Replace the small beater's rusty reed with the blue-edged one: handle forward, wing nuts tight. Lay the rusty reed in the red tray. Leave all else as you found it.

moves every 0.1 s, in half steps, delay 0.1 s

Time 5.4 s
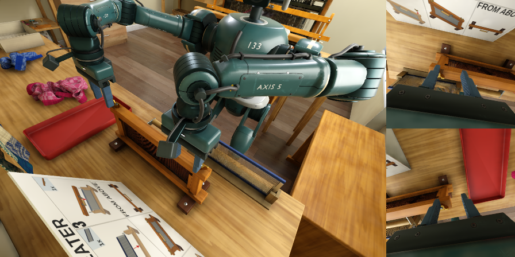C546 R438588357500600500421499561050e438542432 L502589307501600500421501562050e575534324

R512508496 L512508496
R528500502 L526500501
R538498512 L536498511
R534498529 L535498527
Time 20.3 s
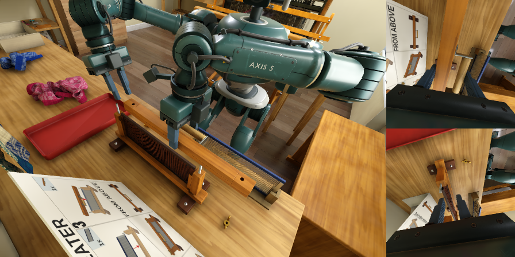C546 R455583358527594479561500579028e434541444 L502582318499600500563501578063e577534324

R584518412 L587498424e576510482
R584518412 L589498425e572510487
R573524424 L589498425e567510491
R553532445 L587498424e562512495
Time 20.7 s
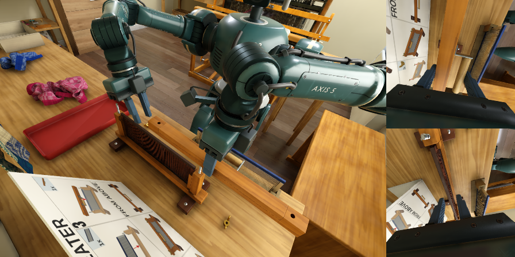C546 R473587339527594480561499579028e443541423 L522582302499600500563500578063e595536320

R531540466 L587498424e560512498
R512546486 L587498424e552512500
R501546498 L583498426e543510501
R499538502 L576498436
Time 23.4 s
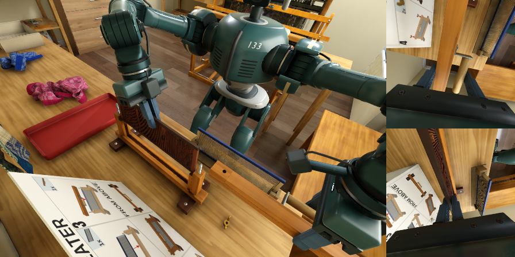C546 R482579330527594480561500579008e451537414 L556582273499600500563500578063e614541319

R485404504501526491500
R450426516500538486500
R413458527500546483500
R390482535503546482500
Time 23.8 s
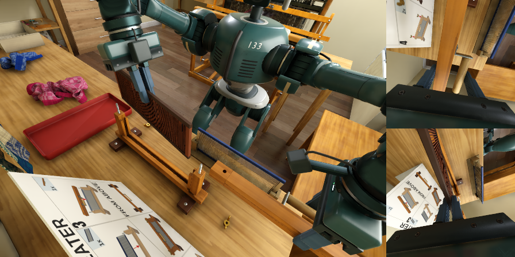C546 R477561332529593475574495567008e452530417 L556581273499600500563500578063e614541319

R385492539503544482500
R383498538501544484500
R383500538501544484500
R383502538503544482500
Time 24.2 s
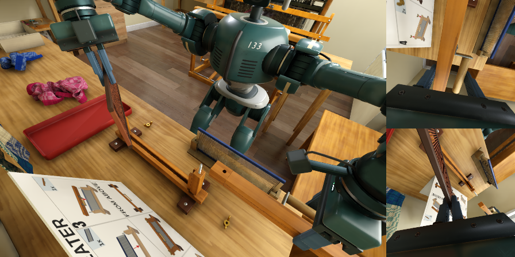C546 R452558339531589466591483537008e443532429 L556581273499600500563500578063e614541319

R385510539503544482500e481512533
R389528537501546484500
R397546533501548484500
R409568529503548482500
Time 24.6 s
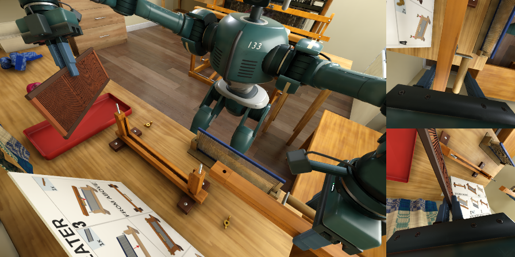C546 R426561347529585457595470505008e438536437 L556581273499600500563500578063e614541319

R421584525503546482500
R428596523503544485500
R433598522503542485500
R442590520502540487500
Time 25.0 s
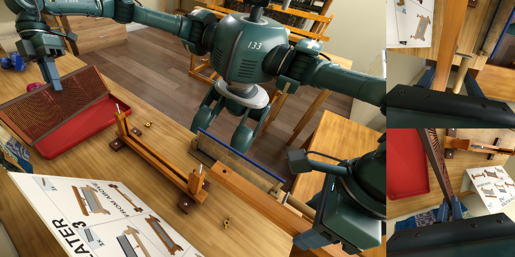C546 R408579352524583449586458471008e433545444 L556581273499600500563500578063e614541319

R449578518501534488500
R461558514501524491500
R474538509500516493500
R489516505500508497500
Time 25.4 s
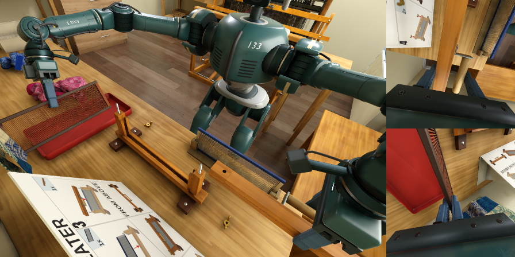C546 R397596356518582445572451450008e431553446 L556581273499600500563500578063e614541319

hold
hold
R500498500
hold
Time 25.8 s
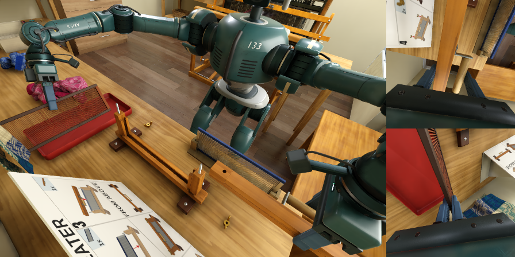C546 R395599356517581445569450448008e431555447 L556581273499600500563500578063e614541319

hold
hold
hold
hold
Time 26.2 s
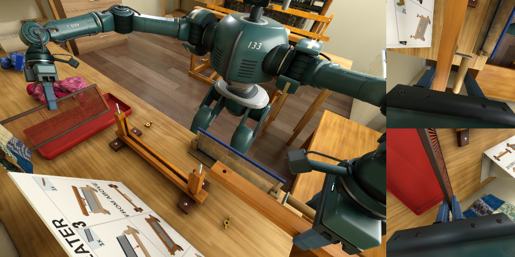C546 R395599356517582445569450448008e431555447 L556581273499600500563500578063e614541319

hold
hold
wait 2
R511502512
R520504527e495492545
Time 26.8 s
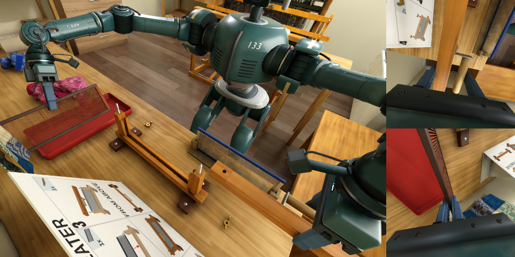C546 R395599356517582445569450448008e431555447 L556581273499600500563500578063e614541319

R531508543498502499500e493494569
R539514552e495498577
R534528546
R524540529
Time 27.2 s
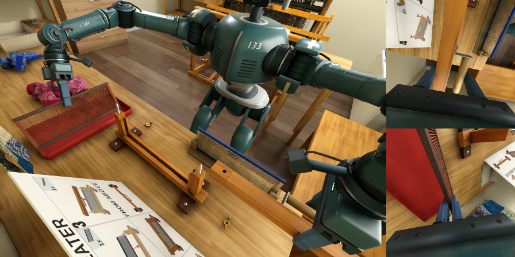C546 R402602366516581444569450447008e430554460 L556581273499600500563500578063e614541319

R512544514
R504540505501500498500
R499530502
R500522500500500500532
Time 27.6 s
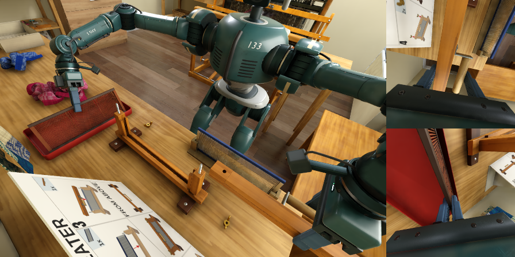C546 R404611368517581444568450447008e430557465 L556581273499600500563500578063e614541319

R500510500
R502504501
hold
hold
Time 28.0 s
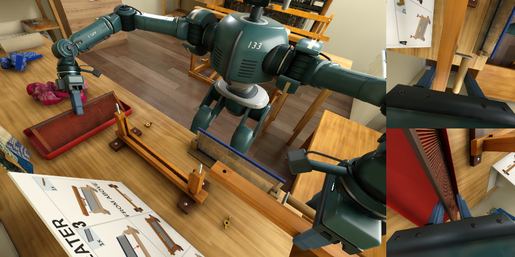C546 R404613368517581444568450447035e430558465 L556581273499600500563500578063e614541319

hold
R499500502
R491508509
R482516515
R476522520
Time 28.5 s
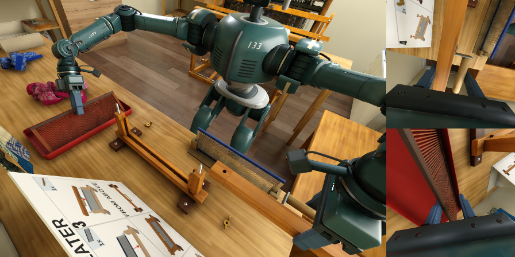C546 R404614369517581444568450447040e430558465 L556581273499600500563500578063e614541319

R475526522
R479530520
R481532516
R482532515
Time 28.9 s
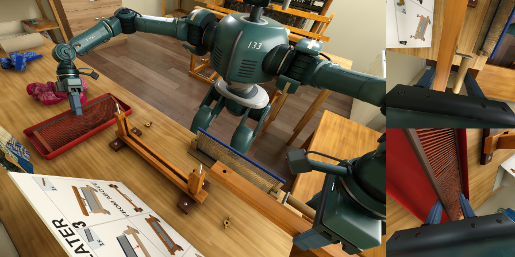C546 R399620373517581444568449447040e430561466 L556581273499600500563500578063e614541319

R484528513
R484520513
R484512513
R490504508
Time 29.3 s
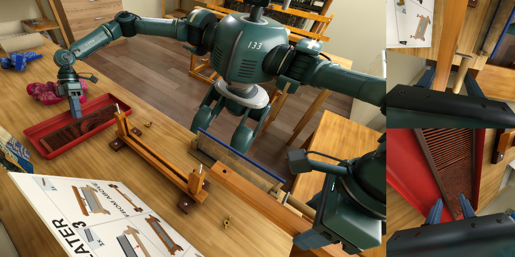C546 R395626376517581444568449447040e430564466 L556581273499600500563500578063e614541319

hold
R500500500
hold
R499498502
R494482505
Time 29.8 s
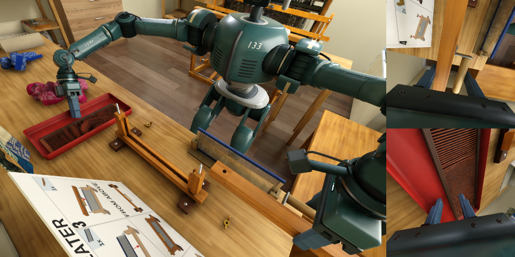C546 R393626377517581444568450447040e430564465 L556581273499600500563500578063e614541319

R489464509
R484450513
R485442514500500500508
R513438502
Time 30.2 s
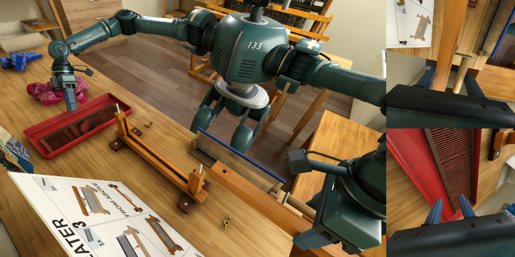C546 R391618379517581444568450447040e430562467 L556581273499600500563500578063e614541319

R549434486e504468525
R580436476e505466528
R598438471
R604442470500498500500
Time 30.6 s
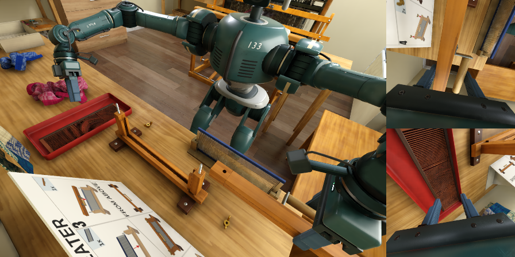C546 R403604376516581444568450447048e430556472 L556581273499600500563500578063e614541319

R607444470500496500500
R611452468499488502500
R613460467498478506500
R616474467499468512500e500476476
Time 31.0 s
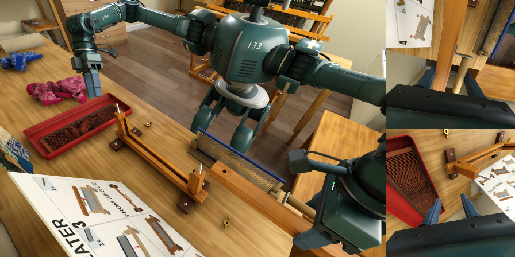C546 R427593370518581445573451452048e431552474 L556581273499600500563500578063e614541319

R618484468500460514500e499474463
R619492469497450518500e499478453
R619498469496444519500e500480444
R619502469498444520500
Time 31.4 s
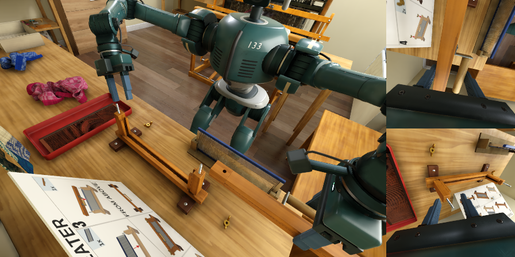C546 R453590363525584451590461479048e431547467 L556581273499600500563500578063e614541319

R619502469498444520500
R622504468498442520500
R621506470498442520500
R619508469496442519500e529476403
